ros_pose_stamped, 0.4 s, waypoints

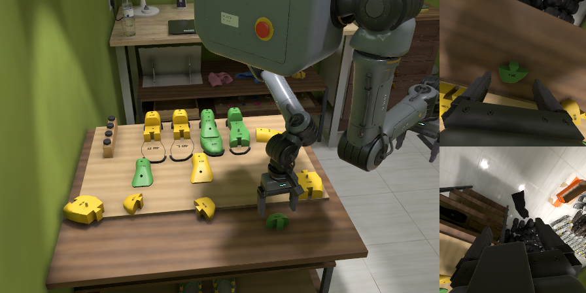R 425 -277 162, 0 0 -100, 0 -100 0, 94. L 16 -56 61, 0 0 -100, -84 54 0, 87. Base. Camera -768 -568 892, 61 57 -55, 68 -73 -1
right_pose: {position: {x: 0.4247, y: -0.2766, z: 0.1622}, orientation: {x: 1.000, y: 0.000, z: 0.000, w: 0.000}}
right_gripper: {position: 0.0940}
left_pose: {position: {x: 0.0164, y: -0.0561, z: 0.0608}, orientation: {x: -0.480, y: 0.877, z: 0.000, w: 0.001}}
left_gripper: {position: 0.0875}
base: {forward: 0.0000, left: 0.0000, turn_left: 0.000}

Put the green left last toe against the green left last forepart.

left_pose: {position: {x: 0.0171, y: -0.0567, z: 0.0226}, orientation: {x: -0.480, y: 0.877, z: 0.000, w: 0.001}}
base: {forward: 0.0000, left: -0.0001, turn_left: 0.000}
